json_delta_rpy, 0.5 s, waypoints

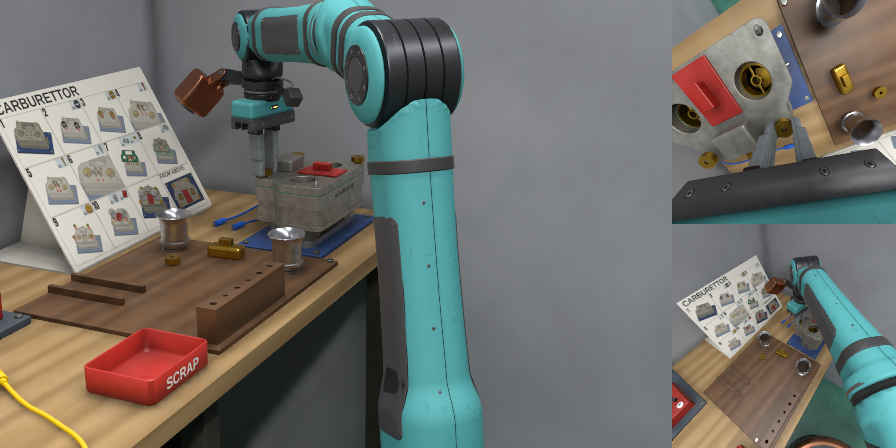R 713 -142 124, 0 0 -100, -33 94 0, 22. Camera -736 672 539, 80 -53 -30, -55 -83 0

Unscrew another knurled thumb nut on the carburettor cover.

{"arm": {"position": {"x": 0.4, "y": 0.8, "z": -0.3}, "rotation": {"roll": 0.1, "pitch": 0.0, "yaw": 70.9}, "grip": 0.00}}
